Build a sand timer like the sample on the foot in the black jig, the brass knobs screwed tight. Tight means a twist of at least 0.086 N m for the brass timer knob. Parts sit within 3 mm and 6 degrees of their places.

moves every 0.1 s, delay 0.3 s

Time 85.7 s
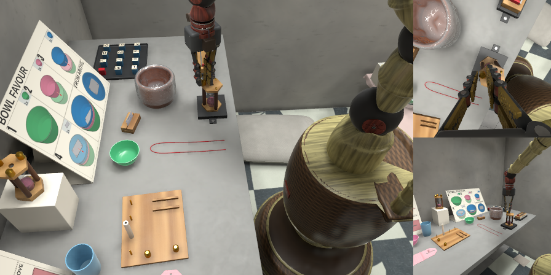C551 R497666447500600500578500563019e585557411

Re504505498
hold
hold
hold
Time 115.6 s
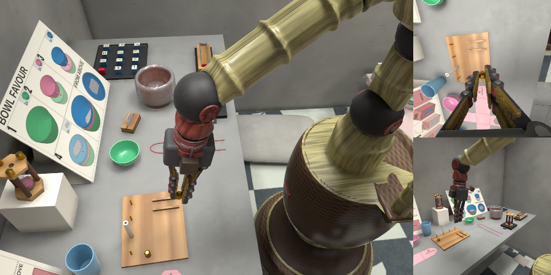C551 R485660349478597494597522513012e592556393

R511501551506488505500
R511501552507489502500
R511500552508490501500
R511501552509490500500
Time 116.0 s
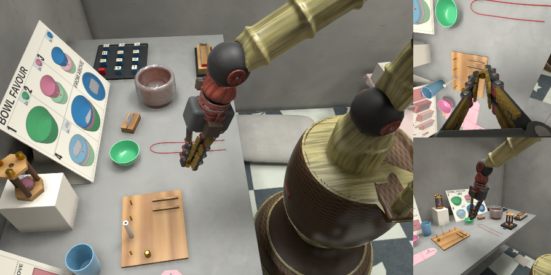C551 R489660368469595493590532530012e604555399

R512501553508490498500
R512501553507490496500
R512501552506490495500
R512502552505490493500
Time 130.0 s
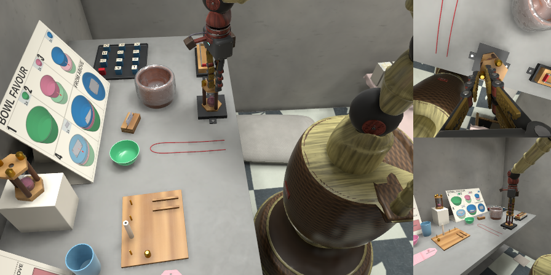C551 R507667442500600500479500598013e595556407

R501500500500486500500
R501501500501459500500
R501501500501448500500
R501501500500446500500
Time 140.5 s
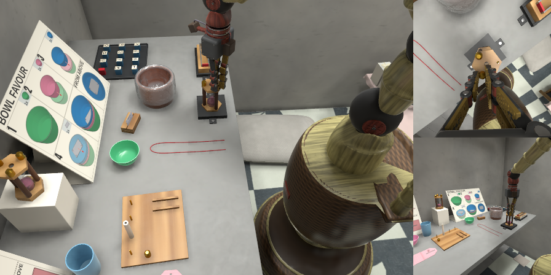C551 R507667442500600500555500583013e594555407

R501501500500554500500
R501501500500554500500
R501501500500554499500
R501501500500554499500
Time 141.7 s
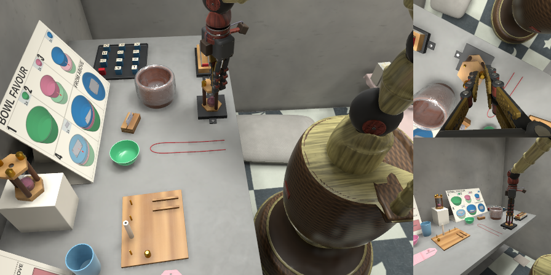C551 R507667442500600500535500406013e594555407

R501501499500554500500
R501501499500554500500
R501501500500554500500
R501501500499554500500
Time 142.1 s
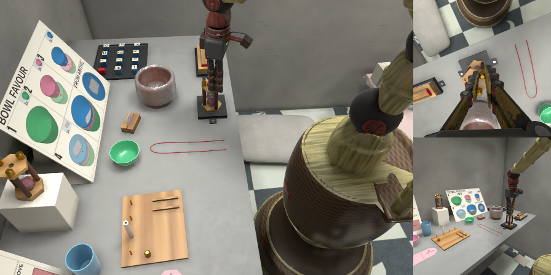C551 R507667442500600500455500411013e594555407

R501501500500554501500
R501501499500554500500
R501501499500554500500
R501501500500554500500
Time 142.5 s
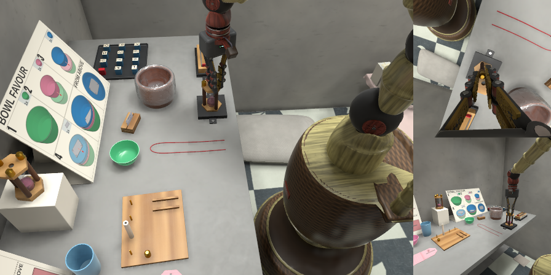C551 R507667442500600500404500472013e594555407

R501501500500554500500
R501501500500554500500
R501501500500554500500
R501501500500555500500
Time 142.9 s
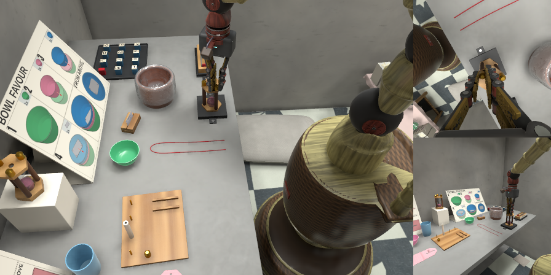C551 R507667442500600500414500551013e594555407

R501501500500555500500
R501501500500551500510
R501501500500536500506
R501501500500517500500
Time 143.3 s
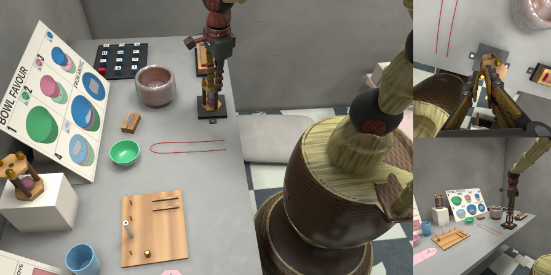C551 R507667442500600500470500595013e594555407

R501501500500486500500
R501501500500459500500
R501501500500448500500
R501501500500446500500
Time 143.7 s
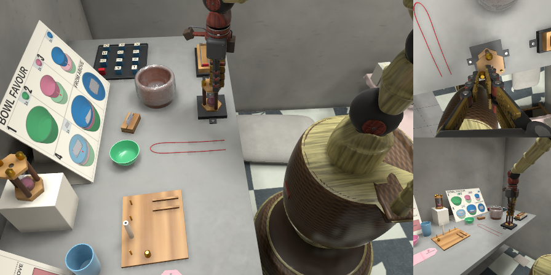C551 R507667442500600500503500600014e594555407

R501501500500446500500
R501501500500446500500
R501500500500446501500
R501500500500446501500
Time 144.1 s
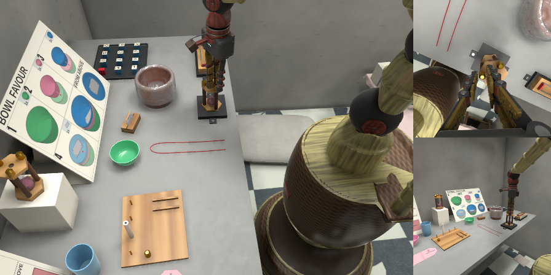C551 R507667442500600500430500571019e594555408

R502501500500446500500
R501501500500446500500
R501501500500446500500
R501500500500446500500
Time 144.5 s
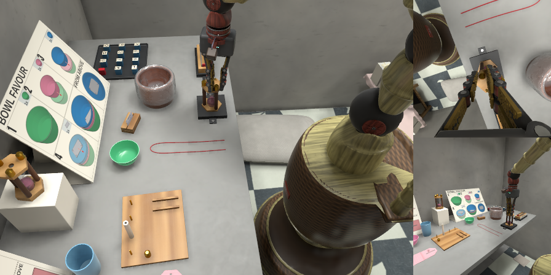C551 R507667442500600500400500497019e594555407

R501501500500446500500
R501501500500446500500
R501501500500446500500
R500500500500446501500
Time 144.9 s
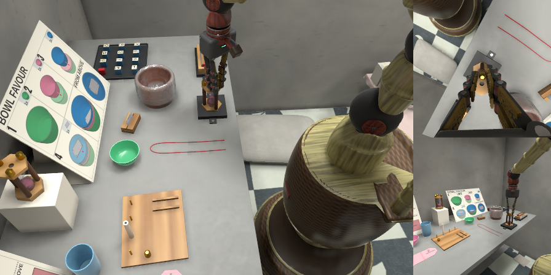C551 R507667442500600500434500425019e594555407

R500501500500446501500
R501501500501446500500
R501501500501446500500
R501500499500446500500
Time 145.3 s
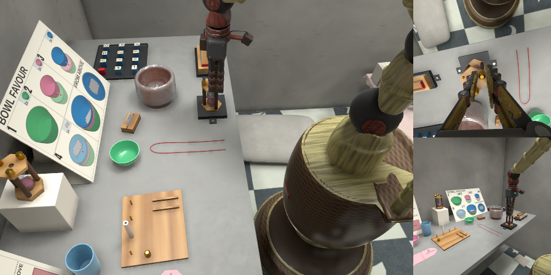C551 R506667442500600500510500401019e594555408

R501500499500446500500
R501501500500446500500
R501501500500446500500
R501501500500446500500
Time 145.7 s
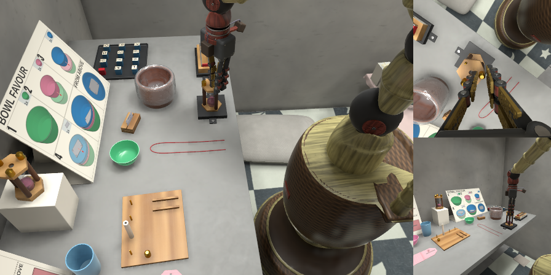C551 R507667442500600500573500432019e594555407

R501501500500446501500
R501501500500446501500
R501500499500446500500
R501500499500448500481
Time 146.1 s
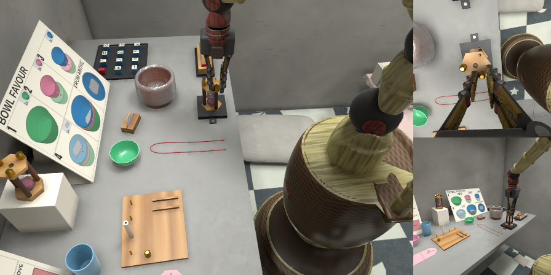C551 R507667442500600500598500518019e594555407

R501501500500463500500
R501501500500480500500
R501500500500491500500
hold
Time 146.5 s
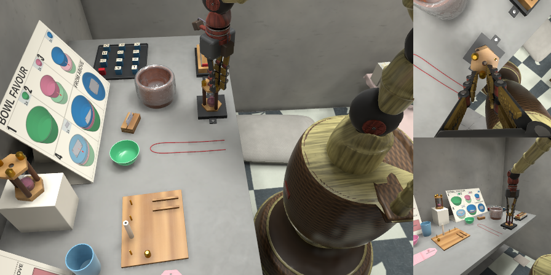C551 R507667442500600500563500578018e594554407

hold
hold
hold
R501500500500523500500
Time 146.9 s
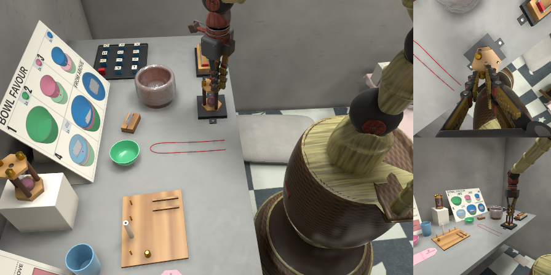C551 R507667442500600500556500583013e594554408

R501500500500547500500
R501501500500555500500
R501501500500554500500
R501500500500554500500
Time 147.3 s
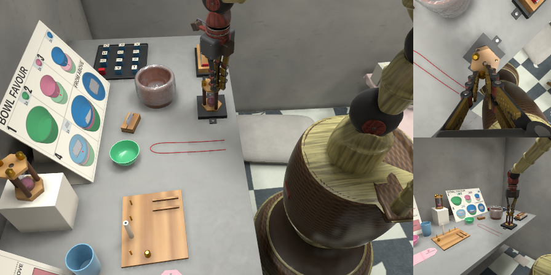C551 R507667442500600500581500559012e594554407

R501500500500555500500
R501500500500555500500
R501500500500555500500
R501500500500555499500
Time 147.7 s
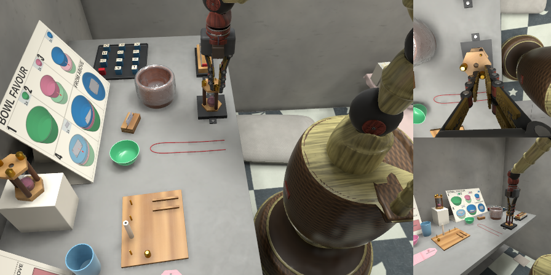C551 R507667442499600500598501480012e594554407

R501500500500554499500
R501501500500554500500
R502501499500555500500
R502500499500555500500
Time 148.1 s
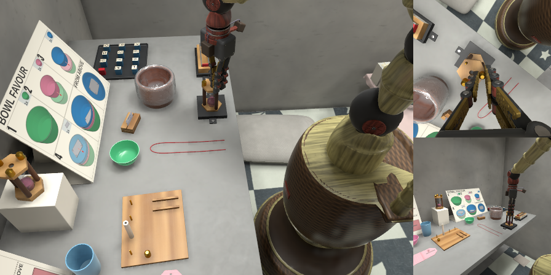C551 R507667442500600500560500420012e594554407

R501500500499555500500
R501500500499556500500
R501500500500556500500
R501500499500555500500
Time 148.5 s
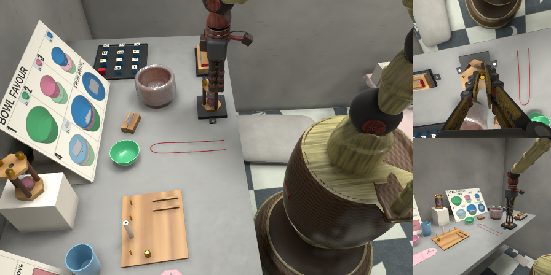C551 R507667442500600500472500404012e594554407

R501501500500555501500
R501501500500556501500
R501501500500556500500
R501501500500555500500
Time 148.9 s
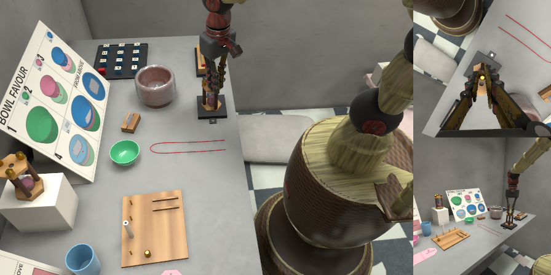C551 R507667442500600500410500457013e594554407

R501501500500555500500
R501501500500556500500
R501501499500556500500
R501501500500555501500
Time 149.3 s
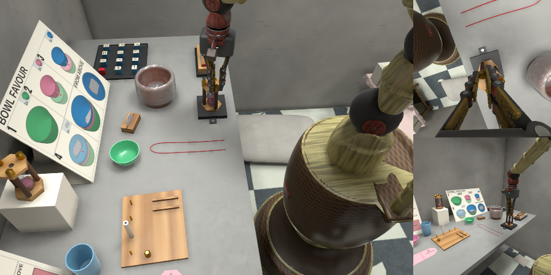C551 R507667442500600500404500528013e594554407

R501501500500555501500
R501500500500555500500
R501500500500552500500
R501501500500533500500
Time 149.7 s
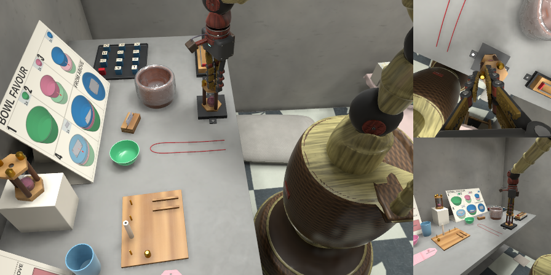C551 R507668442499600500465500594013e594554407

hold
hold
hold
R501500500500500500510
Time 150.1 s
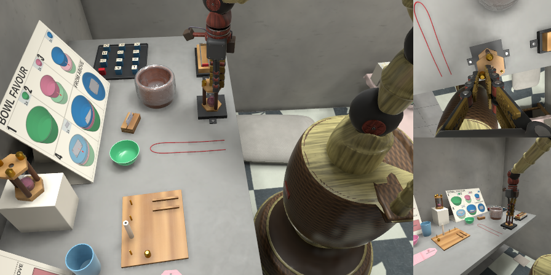C551 R507668442500600500514500599013e594554407

R501500500500500500508
hold
hold
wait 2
R501501500
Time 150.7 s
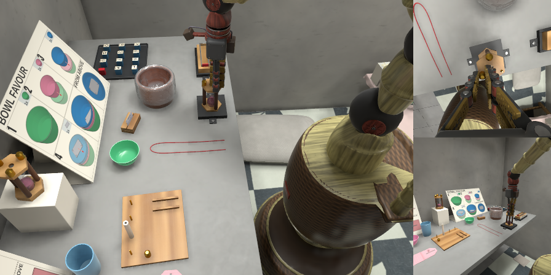C551 R507667442500600500514500599013e594554407

hold
R501501500500490500500
R501501500500470500500
R501501500500457500500
R501501500500453500500
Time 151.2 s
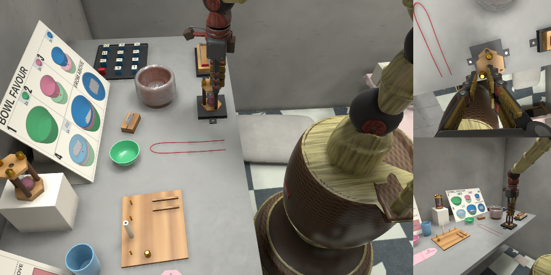C551 R507667442500600500514500599021e594554407

R501500500500452501500
R501500500500452501500
R501500500500453500500
R501501500501453500500
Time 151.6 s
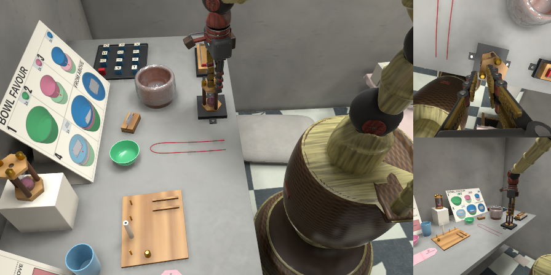C551 R507668442500600500451500587021e594554408

R501501500500452500500
R501501500500452500500
R501493500500463500500
R501479499500483500500
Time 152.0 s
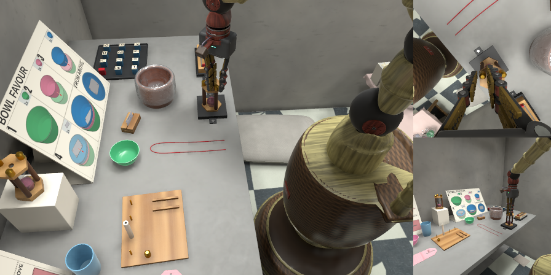C551 R507667442500600500405500532021e594554407

R499474495501493502500
R496481486502490503500
R493491479503485505500
R492498477503483506500
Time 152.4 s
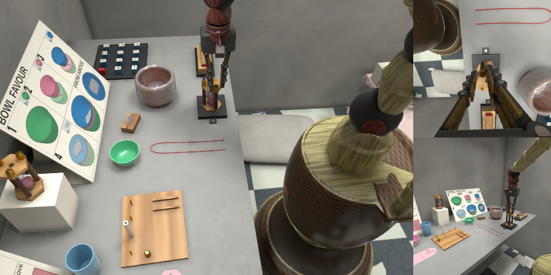C551 R506661442499600500401499490021e597553406

R493500477503483506500
R493500477503483506500
R492501477503483506500
R492501477502483506500
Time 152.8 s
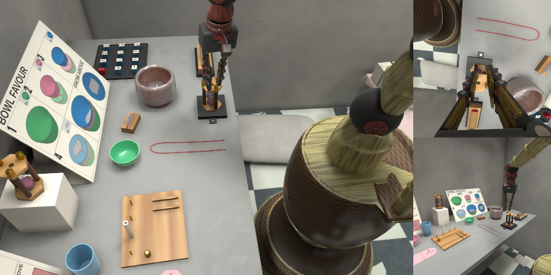C551 R503658433492600504406493467021e603553403

R493501477502483506500
R493500477503482506500
R492501476503482505500
R492501475503482505500
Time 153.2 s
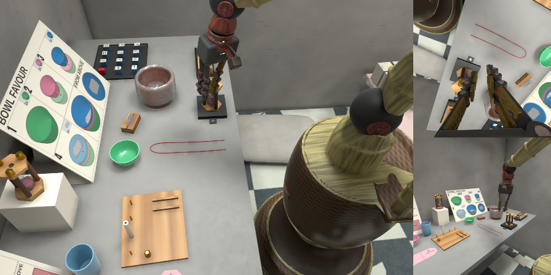C551 R499658423482598506418488444021e607553401

R491500475502482505500
R492500476502482504500
R492501476503482503500
R492501475503482503500
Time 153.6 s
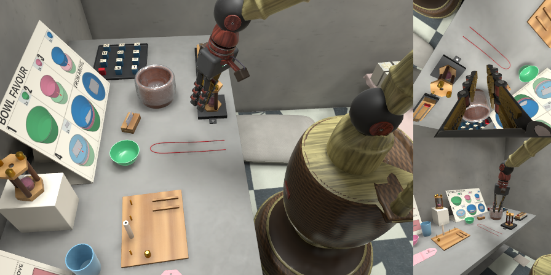C551 R495658412473596505438487423021e610553401

R492500474503482503500
R492500474503482503500
R492501474503482503500
R492501474503482502500
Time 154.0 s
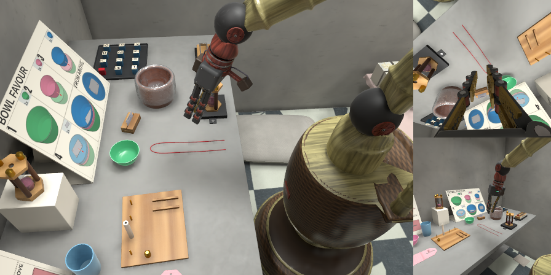C551 R491658401468595502462489408021e609553401

R491501474503482501500
R491501474504482501500
R491501474504482501500
R492500474504482501500
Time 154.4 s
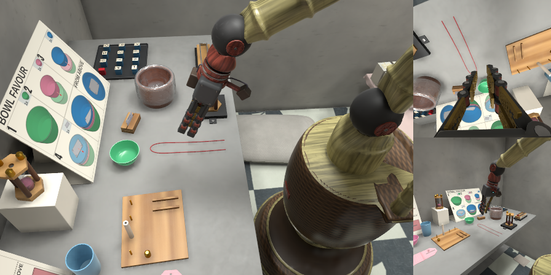C551 R487658389465594498489494401021e605553400

R492500474503482501500
R492501474503482501500
R492501474504481501500
R491501473504481501500
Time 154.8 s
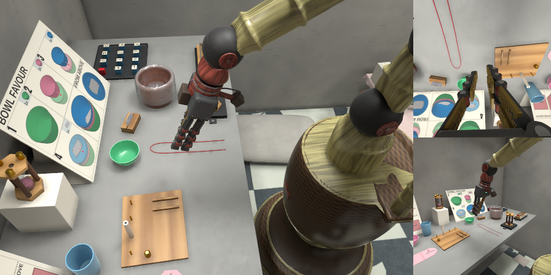C551 R482658377465594496516501401021e599554398

R492501473504482500500
R492501474504482499500
R492502474504482498500
R492503473504482497500
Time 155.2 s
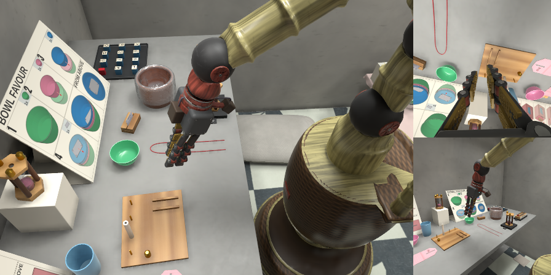C551 R478658364467594492543508410021e593554395

R492503474504482497500
R492503474503483497500
R492503474504483496500
R492504474504483495500
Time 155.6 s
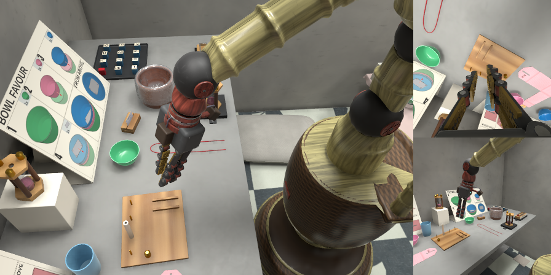C551 R474659352473596491566511426021e583556391

R492505474504483495500
R492505474505483494500
R492504474505483494500
R492505474504483494500
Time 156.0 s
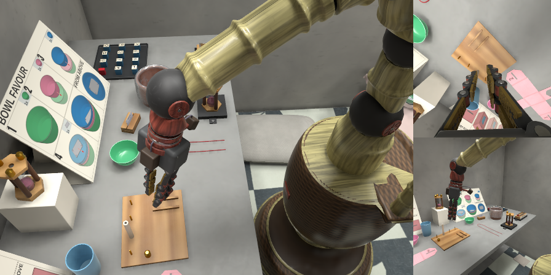C551 R470660340483598491584510446021e572560384

R493509475504484494500
R493516476505484494500
R494528481504487496500
R497543490501493498500
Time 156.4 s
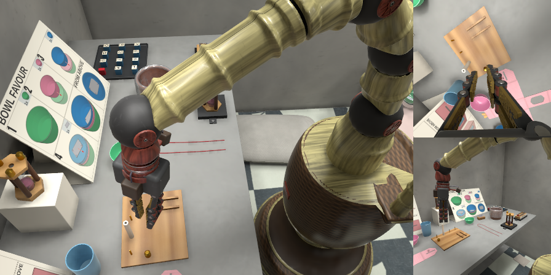C551 R466662329494600496595505470021e559567375

R501545498
R502535502
R501520502500500501500
R501509501
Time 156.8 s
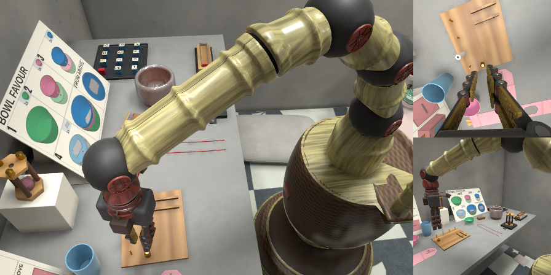C551 R463676321501600501599499486021e550575368

hold
hold
hold
hold
